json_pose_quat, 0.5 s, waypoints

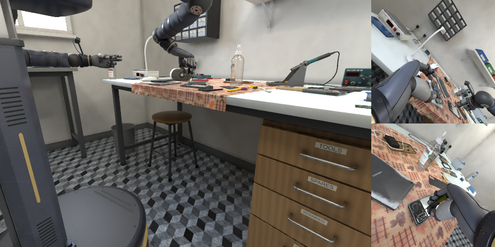R 549 -187 820, 5 -15 -99, 38 -91 16, 3, tips 16 37 124, 25 57 126, 6 52 125, -10 42 60, -22 40 54. L 471 229 904, 29 -96 0, -96 -29 0, 35, tips 15 -22 124, 24 -72 125, 6 -72 125, -10 -40 66, -22 -39 59. Base. Camera -283 -670 856, 82 49 -29, 52 -86 0
{"right": {"position": [0.549, -0.187, 0.820], "rotation": [0.078, 0.978, 0.195, 0.010], "gripper": 0.003, "thumb": [0.016, 0.037, 0.124], "index": [0.025, 0.057, 0.126], "middle": [0.006, 0.052, 0.125], "ring": [-0.010, 0.042, 0.060], "little": [-0.022, 0.040, 0.054]}, "left": {"position": [0.471, 0.229, 0.904], "rotation": [0.420, 0.568, -0.421, 0.569], "gripper": 0.035, "thumb": [0.015, -0.022, 0.124], "index": [0.024, -0.072, 0.125], "middle": [0.006, -0.072, 0.125], "ring": [-0.010, -0.040, 0.066], "little": [-0.022, -0.039, 0.059]}, "base": [0.000, 0.000, 0.000]}

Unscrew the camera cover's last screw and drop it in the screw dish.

{"right": {"gripper": 0.000, "thumb": [0.016, 0.039, 0.123], "index": [0.023, 0.052, 0.124], "middle": [0.006, 0.053, 0.125], "ring": [-0.010, 0.042, 0.059], "little": [-0.021, 0.041, 0.055]}, "left": {"thumb": [0.016, -0.023, 0.124], "index": [0.024, -0.071, 0.125], "little": [-0.021, -0.039, 0.059]}}
